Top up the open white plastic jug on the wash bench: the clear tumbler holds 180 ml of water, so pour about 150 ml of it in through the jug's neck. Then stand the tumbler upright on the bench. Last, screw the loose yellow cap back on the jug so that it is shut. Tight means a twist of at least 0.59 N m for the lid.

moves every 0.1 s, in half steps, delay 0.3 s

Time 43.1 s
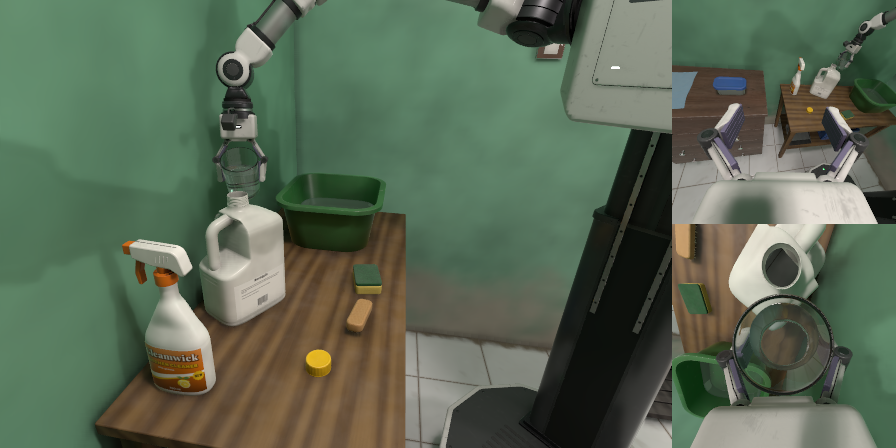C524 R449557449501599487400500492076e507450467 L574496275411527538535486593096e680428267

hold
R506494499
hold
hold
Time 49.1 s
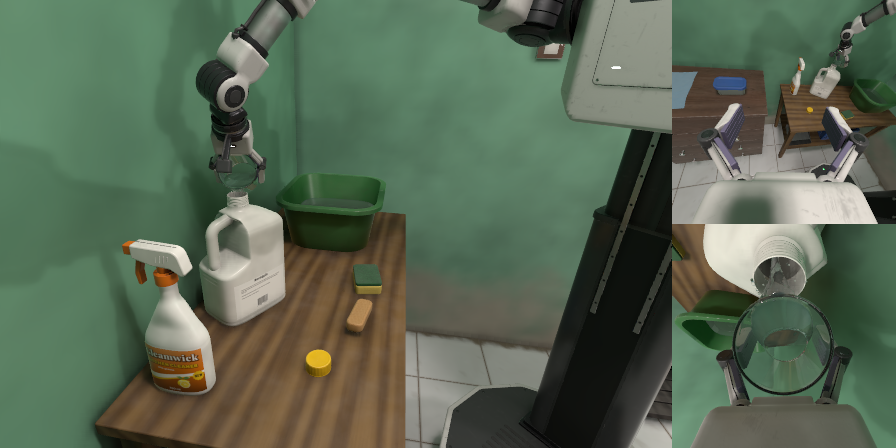C524 R449555446496587550400500492076e506453437 L574496275411527538535486593096e680428267

R504494500507500501500
R503494501505500502500
R503494501504500500500
R503494501506500499500
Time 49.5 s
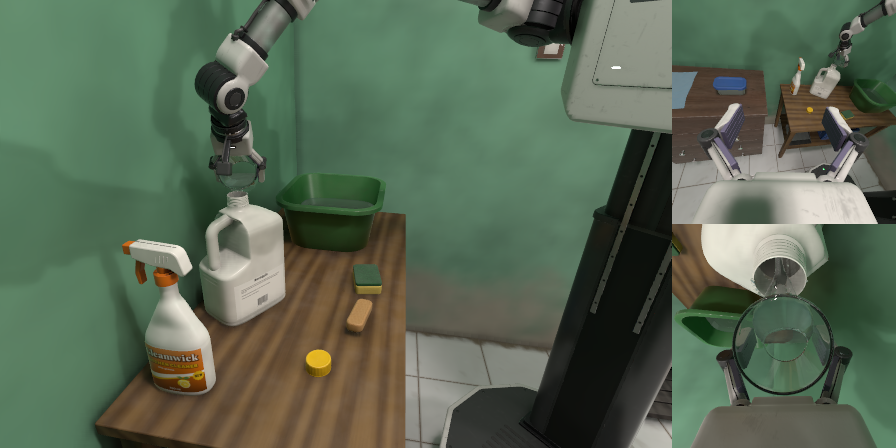C524 R449555446496585553400500492076e506454435 L574496275411527538535486593096e680428267

R502494499507500501500
R502492499505500502500
R504492498507500501500
R504492500507500501500
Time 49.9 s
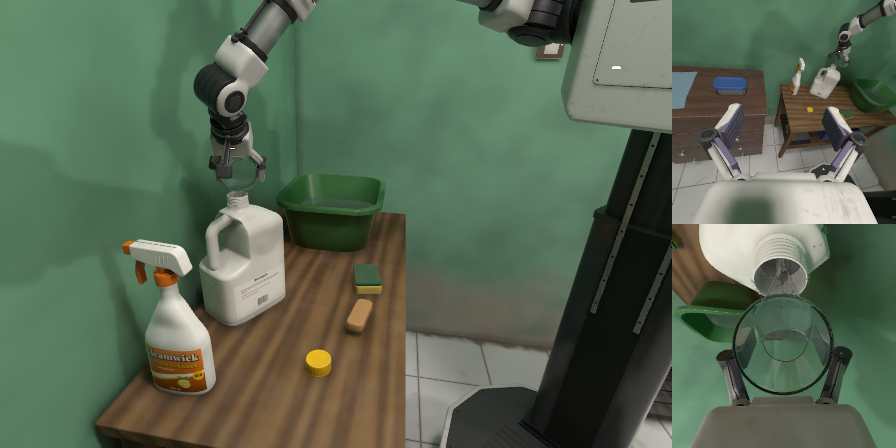C524 R449555446496582557400500492076e506455434 L574496275411527538535486593096e680428267

R503494501507500501500
R503494501506500499500
R503494501506500499500
R503494501507500501500
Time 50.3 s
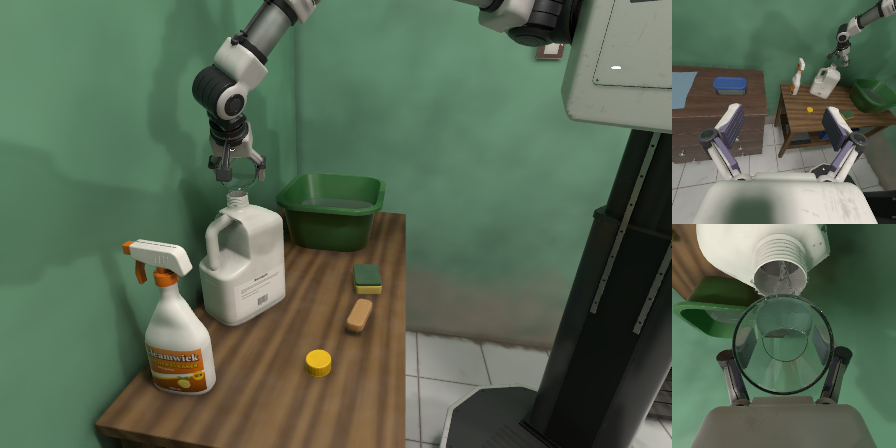C524 R449554445495580560400500492076e506455432 L574496275411527538535486593096e680428267

R502494499507500501500
R504492498507500501500
R504492498507500501500
R503494501507500501500
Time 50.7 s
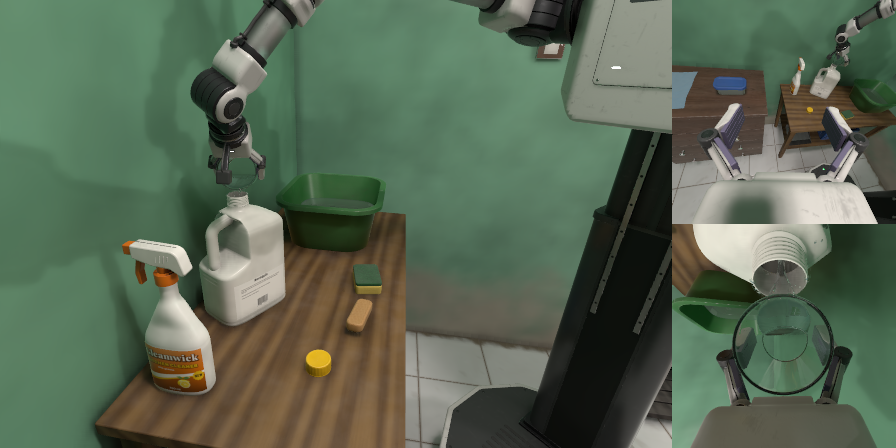C524 R449553445495577564400500492076e506457430 L574496275411527538535486593096e680428267

R503494501507500501500
R504494498
R503498497494500501500
R504504498479500498500
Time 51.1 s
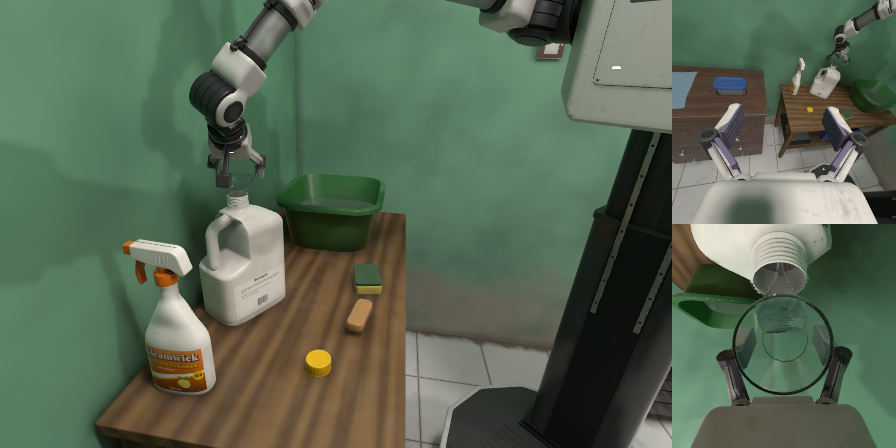C524 R449552445495573568400500492076e507458428 L574496275411527538535486593096e680428267

R503506501468500497500
R503506501463500497500
R503504503462500498500
R502500504466500498500
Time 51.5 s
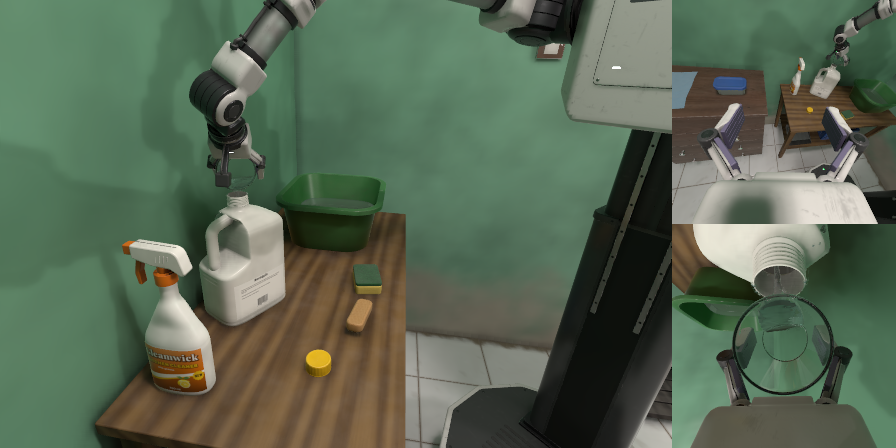C524 R449553444495576564400500492076e507457429 L574496275411527538535486593096e680428267

R501498502478500499500
hold
hold
hold
